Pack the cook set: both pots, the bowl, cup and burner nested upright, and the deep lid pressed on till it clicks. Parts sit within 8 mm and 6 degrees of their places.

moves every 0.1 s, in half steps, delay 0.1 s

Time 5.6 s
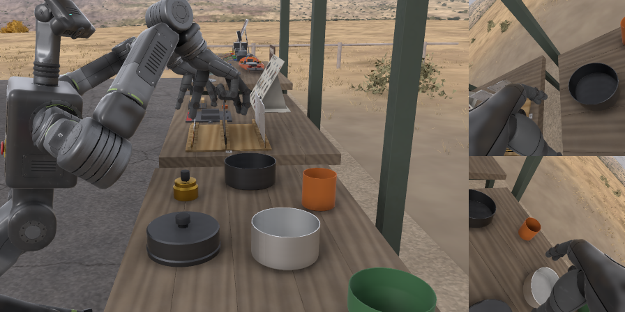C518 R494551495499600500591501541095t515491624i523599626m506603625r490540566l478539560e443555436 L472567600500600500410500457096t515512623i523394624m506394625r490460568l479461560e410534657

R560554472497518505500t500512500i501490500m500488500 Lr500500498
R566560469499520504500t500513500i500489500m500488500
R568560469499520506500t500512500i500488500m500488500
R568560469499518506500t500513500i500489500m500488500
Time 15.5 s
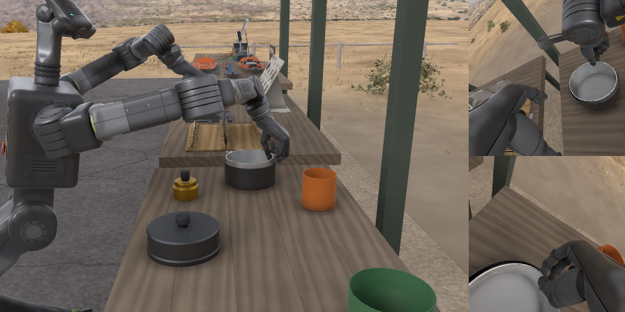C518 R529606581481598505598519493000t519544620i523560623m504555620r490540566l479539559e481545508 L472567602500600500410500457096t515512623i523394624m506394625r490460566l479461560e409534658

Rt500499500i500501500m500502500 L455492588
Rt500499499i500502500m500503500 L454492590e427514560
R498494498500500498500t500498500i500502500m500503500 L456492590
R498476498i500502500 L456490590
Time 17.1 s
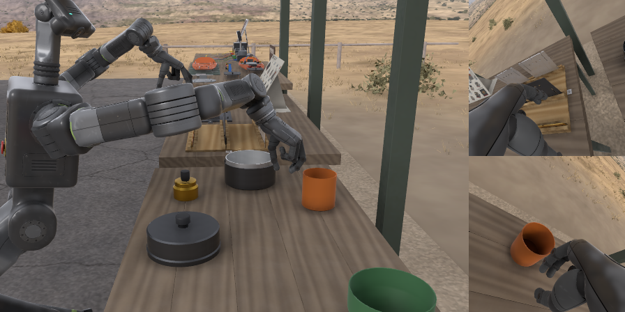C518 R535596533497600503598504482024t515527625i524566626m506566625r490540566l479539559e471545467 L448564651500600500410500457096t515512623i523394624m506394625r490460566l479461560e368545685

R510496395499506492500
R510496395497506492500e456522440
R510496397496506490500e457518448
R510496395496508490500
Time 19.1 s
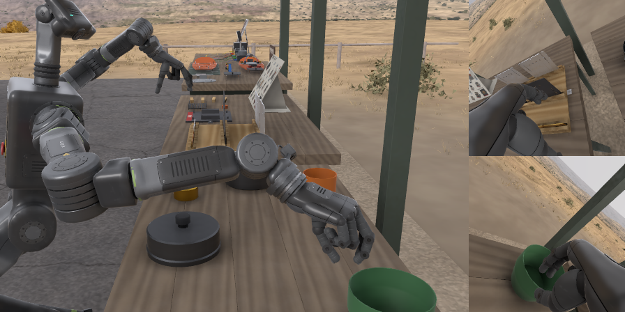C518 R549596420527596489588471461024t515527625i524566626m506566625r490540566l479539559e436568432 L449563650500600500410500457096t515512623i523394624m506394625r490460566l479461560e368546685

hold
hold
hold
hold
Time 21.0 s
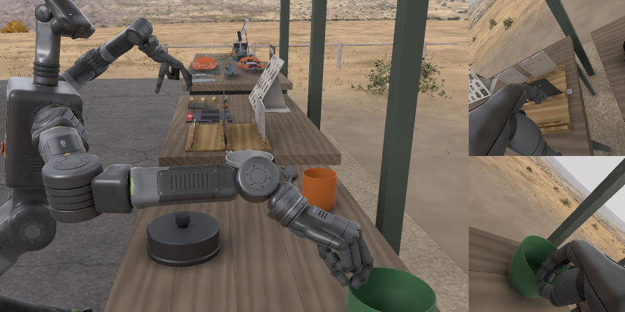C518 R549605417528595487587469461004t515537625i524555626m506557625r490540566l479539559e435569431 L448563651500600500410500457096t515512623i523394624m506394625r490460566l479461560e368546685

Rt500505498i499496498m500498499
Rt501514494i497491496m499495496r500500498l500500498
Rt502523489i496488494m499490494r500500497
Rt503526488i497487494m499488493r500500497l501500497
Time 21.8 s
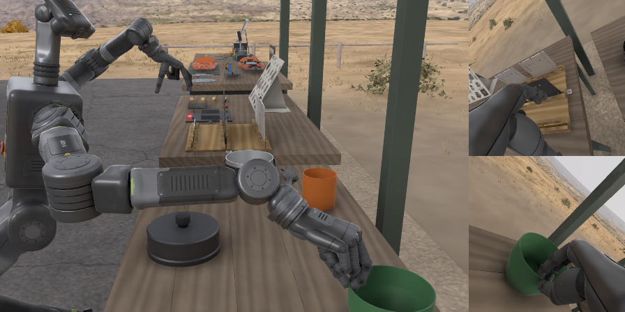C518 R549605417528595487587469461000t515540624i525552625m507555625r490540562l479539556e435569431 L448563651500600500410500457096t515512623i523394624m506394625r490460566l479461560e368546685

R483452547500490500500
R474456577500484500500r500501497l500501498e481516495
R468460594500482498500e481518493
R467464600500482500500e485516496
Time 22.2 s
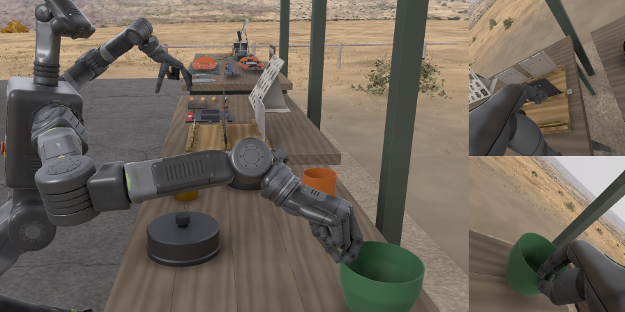C518 R546597427529595489589469467000t515540624i525552625m507555625r490540559l479540553e433570430 L448563651500600500410500457096t515512623i523394624m506394625r490460566l479461560e368546685

R466468603500480500500m499487493r500501498l500501498
R466472603500480500500
R466474603500480500500
R468474602502480500500r499502499l500501500
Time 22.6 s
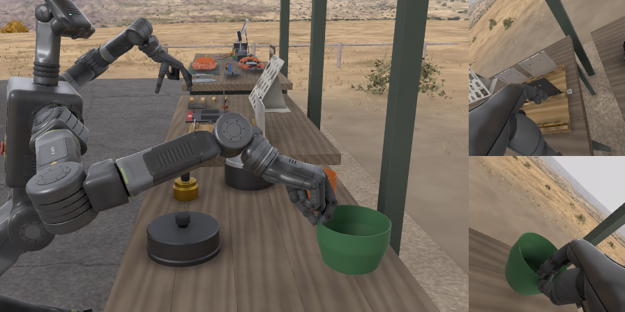C518 R539590449531595493593469480000t515540624i525552625m508555625r490541556l478541551e430572430 L448563651500600500410500457096t515512623i523394624m506394625r490460566l479461560e368546685

R466474605502480502500
R466476603500482502500
R466476603500482500500
R466476605500480500500
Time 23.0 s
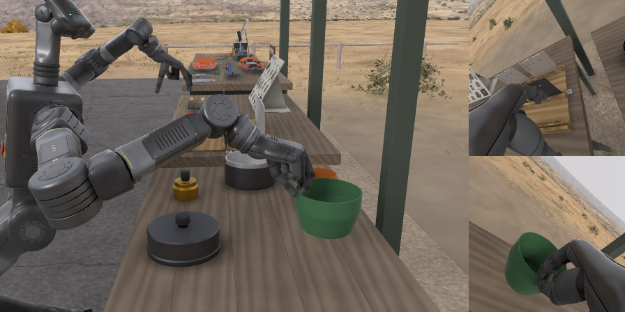C518 R532585471531595498595469493000t515540624i525552625m509555625r490543556l478542551e432570430 L448563651500600500410500457096t515512623i523394624m506394625r490460566l479461560e368546685

R468478602500480500500
R466478605500480500500t505524490
R466480603500482500500
R466480605502480500500
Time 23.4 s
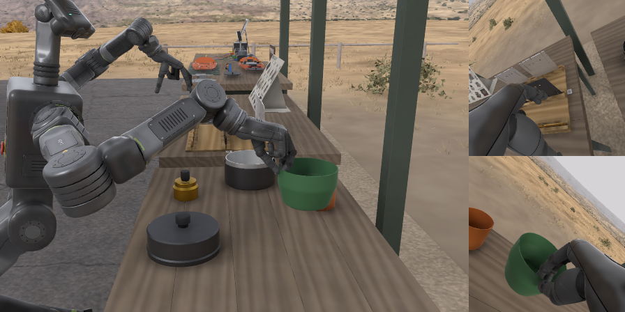C518 R526581493531595502595469507000t516540624i525552625m509555625r490543556l478542551e438566433 L448563651500600500410500457096t515512623i523394624m506394625r490460566l479461560e368546685

R468480602502480500500e541466528
R468482602500482500500e542458532
R466482603500482500500e544452535
R466484603500480500500e543452540
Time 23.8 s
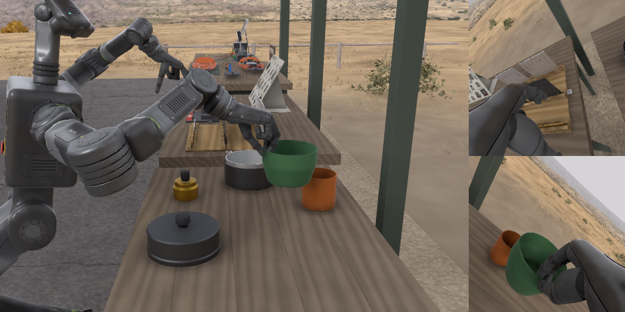C518 R519578516530595506593469520000t516540624i525552625m509555625r490543556l478542551e447558438 L448563651500600500410500457096t515512623i523394624m506394625r490460566l479461560e368545685

R466484603500480500500
R466486605502480500500
R466486603502482500500
R463490601500482500500
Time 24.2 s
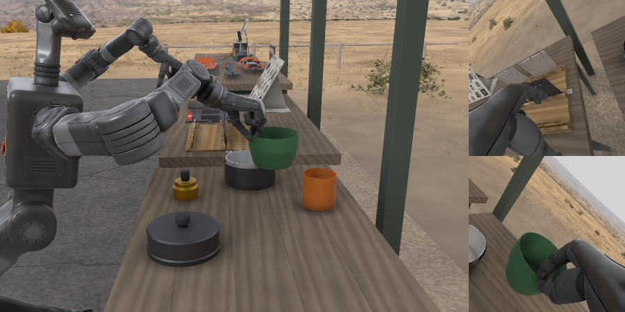C518 R512575539529595511589469534000t516540624i525552625m509555625r490543556l478542551e457548448 L448563651500600500410500456096t515512623i523394624m506394625r490460566l479461560e368546685

R466494603500480500500t505524489m497486492e541458568
R468498604502480500500e538460571
R467502600502482500500e536470575
R468508594502482500500e532478574
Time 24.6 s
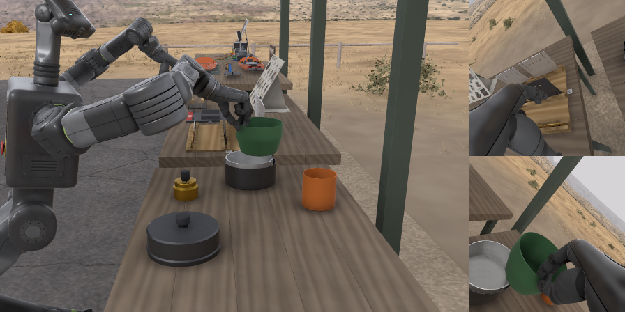C518 R505574561527595514583470546000t516540624i525552625m510554625r490543556l478542551e466538463 L448563651500600500410500457096t515512623i523394624m506394625r490460566l479461560e368545685

R475520573502484500500
R483526545500488500500
R491516520
hold
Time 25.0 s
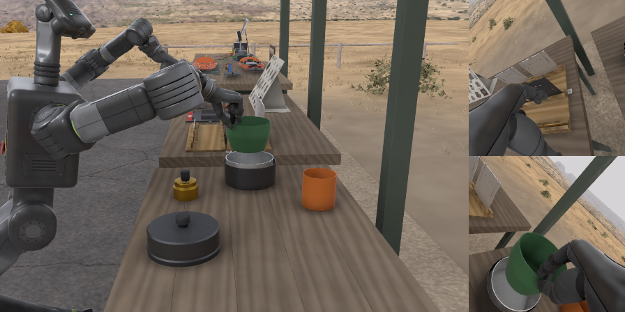C518 R500578578525595517578470555000t516540624i525552625m509554625r490543556l478542551e472536476 L448564651500600500410500457096t515512623i523394624m506394625r490460566l479461560e368546685

R498496498502500498500
hold
hold
R500498498
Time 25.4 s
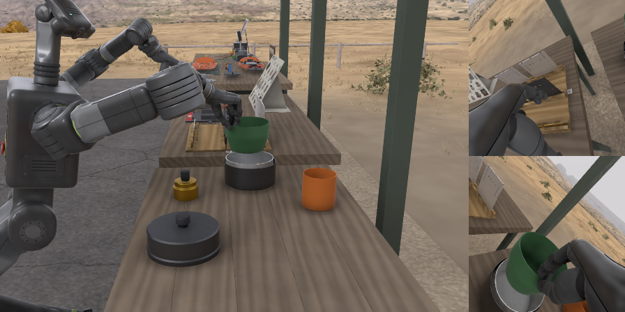C518 R499579579525595518577469556000t516540624i525552625m509554625r490543556l478542551e473536477 L448563651500600500410500457096t515512623i523394624m506394625r490460566l479461560e368546685

hold
R499498496
R499498496
R499498496t505524489i496488495m496485491
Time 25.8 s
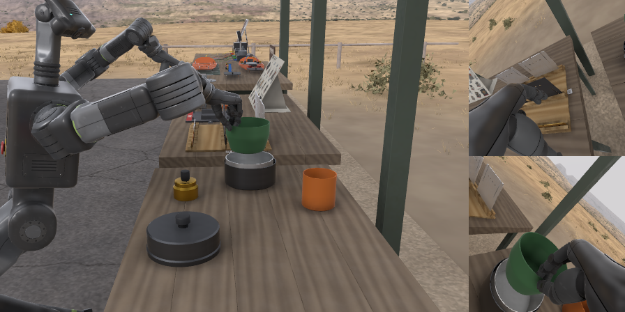C518 R500579578525595518577469555000t516540624i525552625m509554625r490543556l478542551e473536476 L448563651500600500410500457096t515512623i523394624m506394625r490460566l479461560e368546685

hold
Rt506524489m498486492
Ri495487494m503493496
R498502502499500504500t504525488m504495497
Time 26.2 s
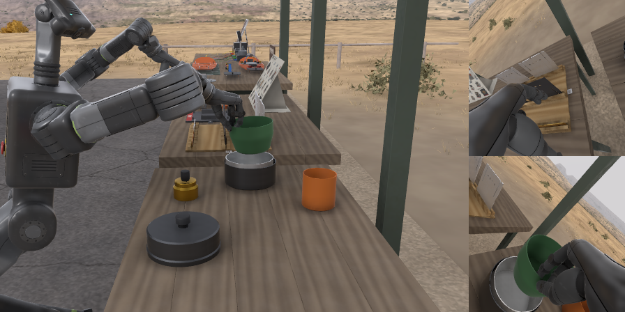C518 R500579578525595518577469555000t517539624i525553626m502551623r490543556l478542551e472537476 L448563651500600500410500457096t515512623i523394624m506394625r490460566l479461560e368546685

R497508507495500509500
R497514507495500509500t503524489i496485493m500491495
R498516502497500507500t501522490m499489494
R498522500
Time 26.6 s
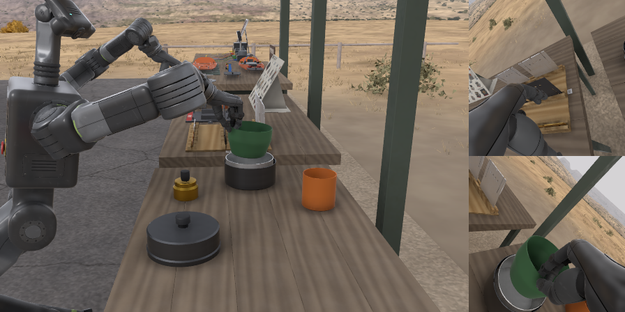C518 R499581579520597515579475556000t519542623i523554626m506553624r490543556l478542551e473536478 L448563651500600500410500457096t515512623i523394624m506394625r490460566l479461560e368546685

R498530498
R498542498
R498550498
R498552498t500522490i498484493m499491495e509520503
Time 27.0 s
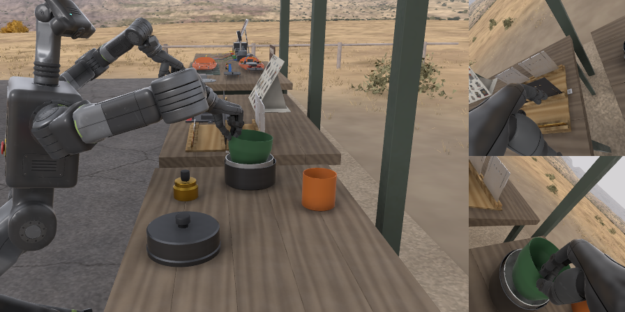C518 R499589579519597515579476556000t518542623i522554626m506552624r490543556l478542551e475539479 L448563651500600500410500457096t515512623i523394624m506394625r490460566l479461560e368546685

R500548498
R498542498t499521491
R498532498
R500518498
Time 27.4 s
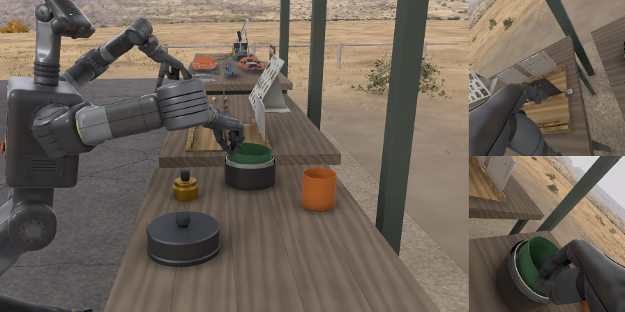C518 R499599579519597515579476556000t518541624i522554626m506553624r490543556l478542551e476544480 L448563651500600500410500457096t515512623i523394624m506394625r490460566l479461560e368546685

R500506498t498522490i498485494
hold
hold
Rt498517493i499489495m499493496
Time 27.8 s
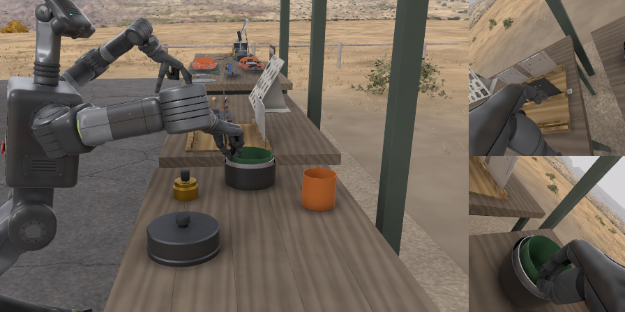C518 R499602579519597515579476556000t518541624i522554626m506553624r490543556l478542551e477546480 L448563651500600500410500457096t515512623i523394624m506394625r490460566l479461560e368546685

Rt499506498i500496499m500498499
Rt500499500i500501500m500501500
Rt500499500i499502500
Rt500499500i499502500m500501500
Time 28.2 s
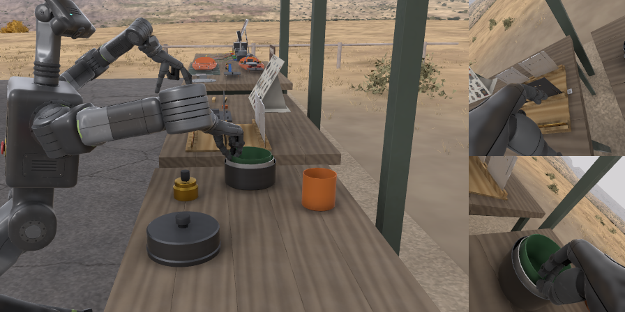C518 R499602579519597515579476556000t518540624i523555626m506554625r490543556l478542551e477546480 L448563651500600500410500457096t515512623i523394624m506394625r490460566l479461560e368546685

R498494500t500498500i499503500m500502500
R498474500t499495500i499506500m500506500r500499501l500499501
R503456495t498489500i500510500m500511500r500499502l500500503
R530458471500504498500t498491500i501508499m500509500r500498506l500499504
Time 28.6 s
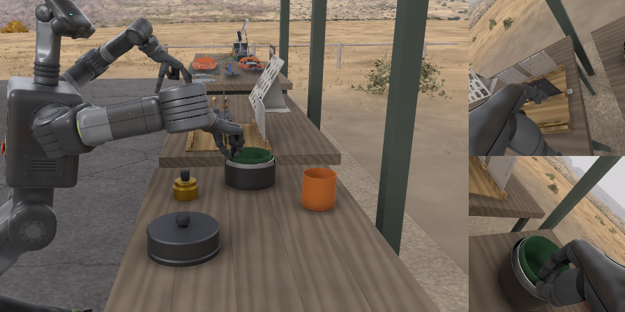C518 R499600579519597515579476556006t518537624i522558626m506557625r490543556l478542551e477545480 L448563651500600500410500457096t515512623i523394624m506394625r490460566l479461560e368546685

R558470446500506498500r500499504l501498506
R578482431500508500500t499498500i501502500m500502501r501498504l501498503e477508443
R581490426502508500500i501501500r500498503l500500502e475508447
R581496426502508500500r500499503l500500502
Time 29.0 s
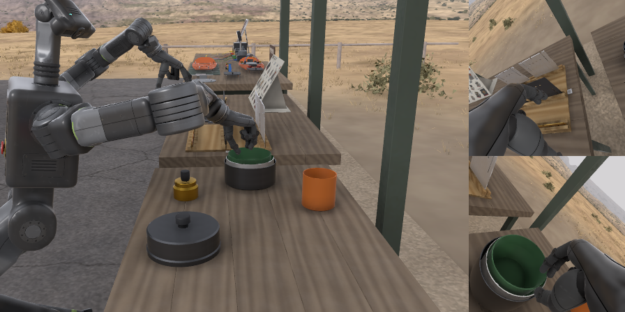C518 R510594570520597514581476553023t516528624i523566625m506566625r490540561l478540557e473544471 L448563651500600500410500457096t515512623i523394624m506394625r490460566l479461560e368546685

R581496426500508498500
R581500426500510498500
R582500428500510498500r500501501
R580500431500508498500r500501501l501499501
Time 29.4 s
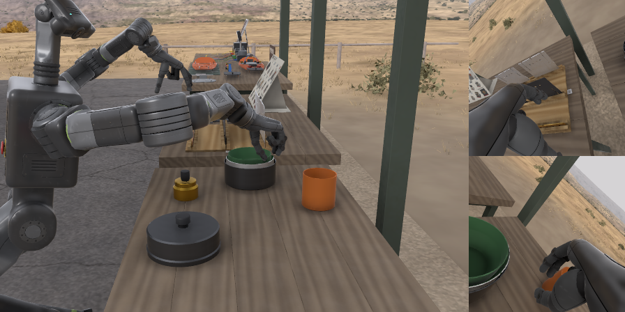C518 R529593554522597513584475548024t515527624i524567625m506567626r490539564l478540559e468548462 L448563651500600500410500457096t515512623i523394624m506394625r490460566l479461560e368546685

R576500433500508498500r500501501
R564500443500508498500r500500501e497504494
R546498458e500500500
R523498478e502500500
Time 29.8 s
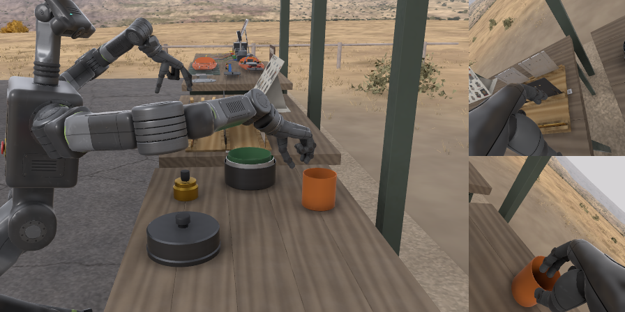C518 R545594539523597511587475543024t515527624i524567625m506567626r490540566l479539560e467550459 L448563651500600500410500457096t515512623i523394624m506394625r490460566l479461560e368545685

R505500493500502500500e502502502
R498496500e500500502
Re500498502
hold
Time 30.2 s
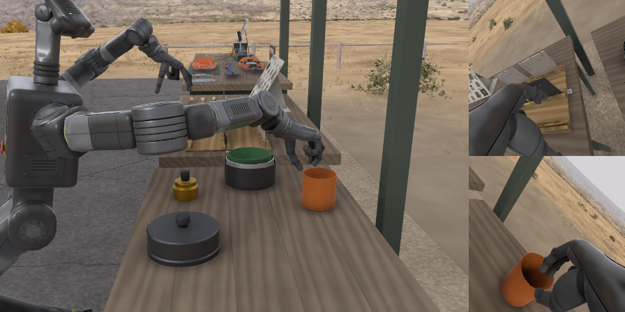C518 R548594537523597511587475542024t515527624i524567625m506567626r490540566l479539560e467550459 L448563651500600500410500457096t515512623i523394624m506394625r490460566l479461560e368545685

hold
R496498503
hold
hold
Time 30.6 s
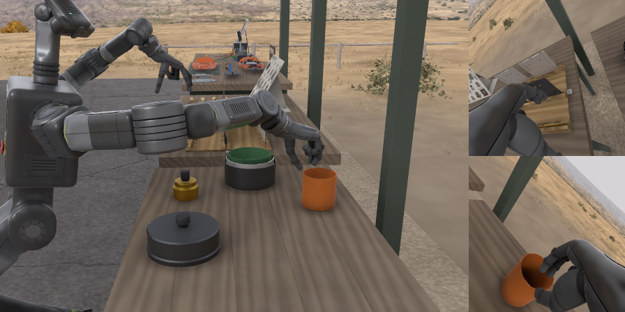C518 R548594537523597511587474542024t515527624i524567625m506567626r490540566l479539560e467550459 L448563651500600500410500457096t515512623i523394624m506394625r490460566l479461560e368545685

hold
R498510500t500505500i500496500m500494500
R498524500
R498532500i500496500m500494499
R498530500t500504500i500496500m500494499
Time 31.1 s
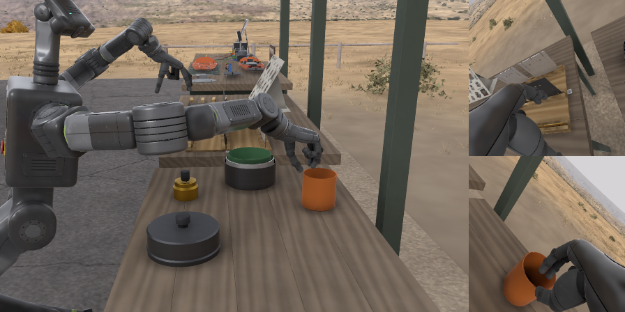C518 R548597537523597511587474542017t515531624i524564625m506562626r490540566l479539560e467551459 L448563651500600500410500457096t515512623i523394624m506394625r490460566l479461560e368545685

R498524498t499504500i500496500m500495500
R498516498t499504500i500495500m500496500
Rt500504500i500495500m500495500
R498500500t500504500i500495500m500495500
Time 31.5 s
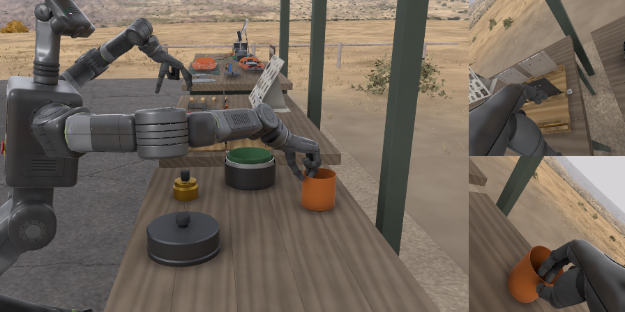C518 R548603537523597511587474542007t515535624i524559625m506556625r490540566l479539560e468553459 L448563651500600500410500457096t515512623i523394624m506394625r490460566l479461560e368545685

Rt500505500i500495500m500495500
Rt500500499i500495500m500501500
Rt500505498i499498499m500497498
Rt501512496i499496498m500494497r500501498l500500498
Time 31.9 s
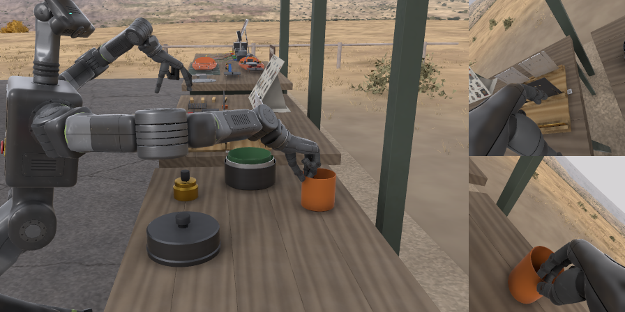C518 R548603537523597511587474542002t515537625i524554626m506554626r490540566l479539560e468553459 L448563651500600500410500457096t515512623i523394624m506394625r490460566l479461560e368545685

Rt502518494i498495497m499491496r500500497l501500497
R498494500t502518493i499494497m499491495r500500497
R496476503t502517494i498493497m499490495r500500497l501501497
R491452508t502516494r500500497
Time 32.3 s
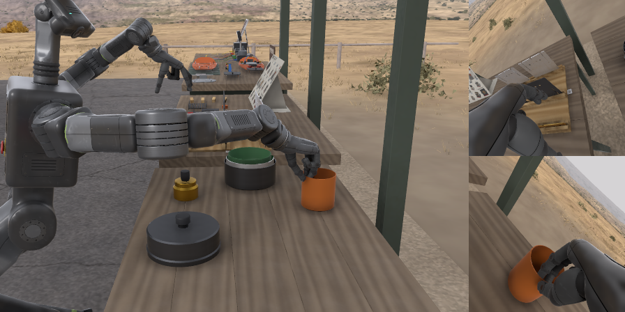C518 R548603537523597511587475542000t515539624i523554625m506553626r490540563l479539557e468553459 L448563651500600500410500457096t515512623i523394624m506394625r490460566l479461560e368545685

R475434522r500500497l500500498
R458424539i499492497r500500497l500500498e497468509
R444424556e500462514
R437432563r500501497l500501498e506464523
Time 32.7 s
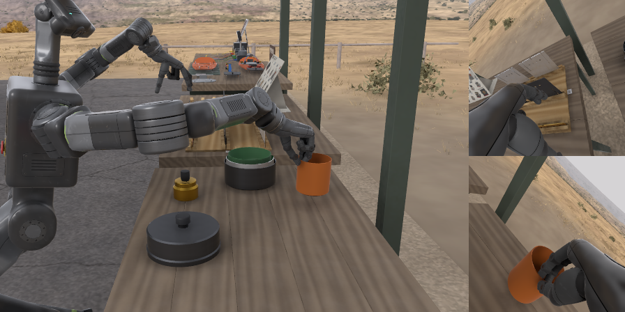C518 R544591541523597511587474542000t515539624i523554625m507553626r490540560l479540554e467548460 L448563651500600500410500457096t515512623i523394624m506394625r490460566l479461560e368545685

R434440567e509464531
R430444568e507460531
R428452568t501516494r499501499l500501499
R428456570
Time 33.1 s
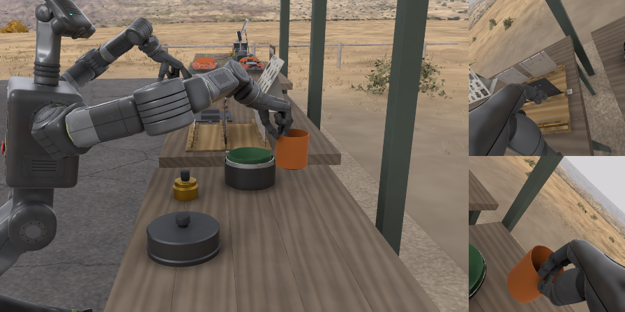C518 R530578556523597511587474542000t515539624i524554625m507553626r490541557l479540552e469540465 L448563651500600500410500457096t515512623i523394624m506394625r490460566l479461560e368545685

R426464572
R427470574r500502499l500501499
R425482575e508460564
R428496570e506464564
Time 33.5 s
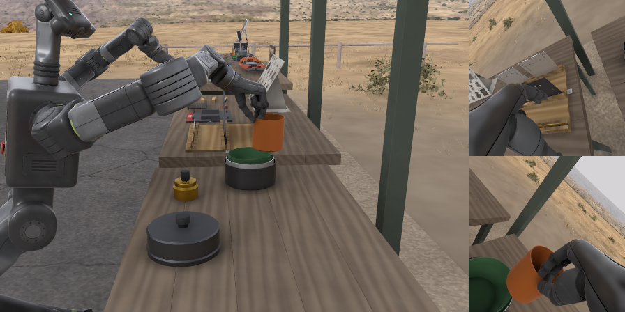C518 R515570571523597511587474542000t515539624i524554625m507553626r490542556l478542552e471532476 L448563651500600500410500457096t515512623i523394624m506394625r490460566l479461560e368545685

R447518549
R468532529
R487524510
R496506501
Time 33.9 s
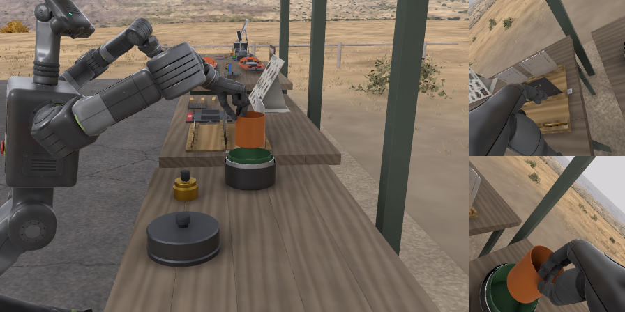C518 R503573583523597511587474542000t515539624i524554625m507553626r490543556l478542551e473528487 L448564651500600500410500457096t515512623i523394624m506394625r490460566l479461560e368545685

hold
hold
hold
hold
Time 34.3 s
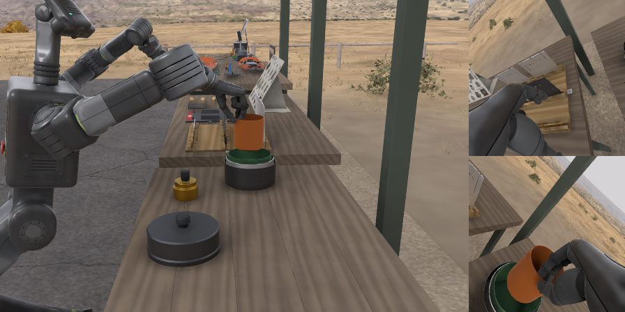C518 R503574583523597511587474542000t515539624i524554625m507553626r490543556l478542551e473528488 L448563651500600500410500457096t515512623i523394624m506394625r490460566l479461560e368545685

hold
R501498496
hold
hold
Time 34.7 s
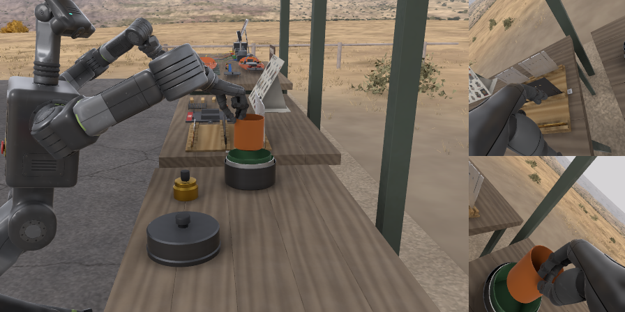C518 R503575583523597511587474542000t515539624i524554625m507553626r490543556l478542551e473529488 L448563651500600500410500457096t515512623i523394624m506394625r490460566l479461560e368545685

hold
R498504502499500496500
R499510504497500494500
R498514502
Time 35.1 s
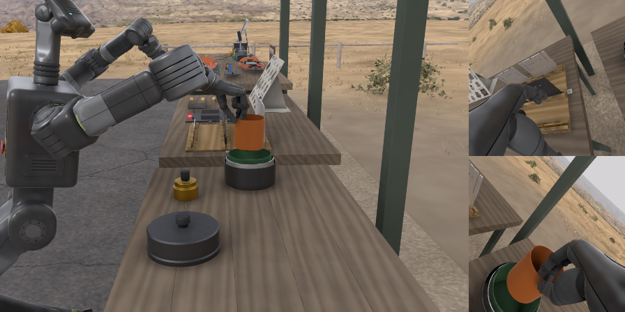C518 R503575583524596511587474542000t515539624i524554625m507553626r490543556l478542551e473529488 L448563651500600500410500457096t515512623i523394624m506394625r490460566l479461560e368545685

R498516498500500498500
R498528498
R500542498
R500554498
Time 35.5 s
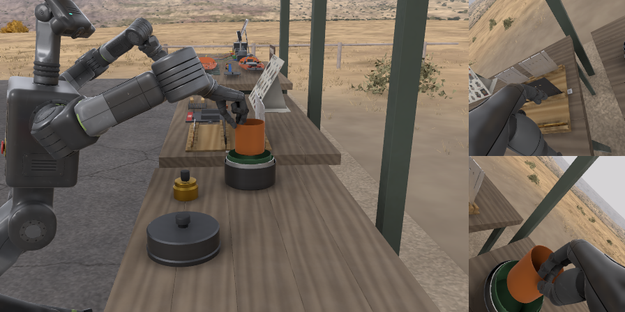C518 R503580584526596510586473542000t515539624i524554625m507553626r490543556l478542551e474530489 L448563651500600500410500457096t515512623i523394624m506394625r490460566l479461560e368545685

R498558498
R498558498
R498554498i498493497m499489494e509520509
R498544498
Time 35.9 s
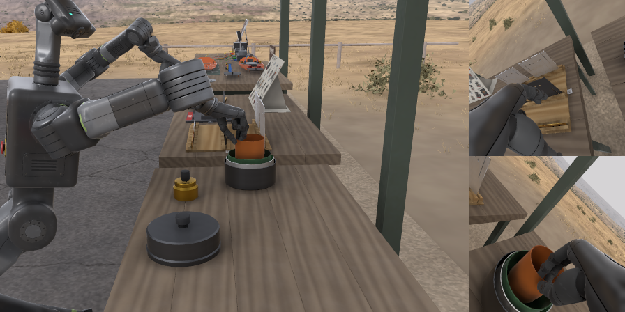C518 R503592584526596510586473542000t515539624i524554625m507553626r490543556l478542551e477536491 L448563651500600500410500457096t515512623i523394624m506394625r490460566l479461560e368545685

R500530498
R500514498
hold
hold
